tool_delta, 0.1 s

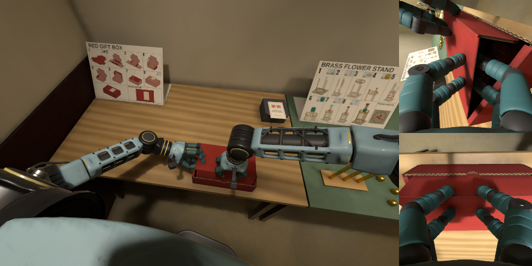R 110 581 245, 1 100 7, -99 0 15, 28, tips 19 -22 131, 19 22 131, -19 23 131, -19 -22 131. L 12 604 303, 93 34 -14, -37 88 -31, 2, tips 19 12 129, 19 -6 127, -19 -6 126, -19 11 129. Base. Head 20 54. Camera 1474, 0 81 58, 100 0 0

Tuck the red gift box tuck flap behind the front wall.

R500500502500500500501t500499501i500500500m500499501r500499500 L501502493500500501503t500501500i500497500m500497500r500501500 B500500500
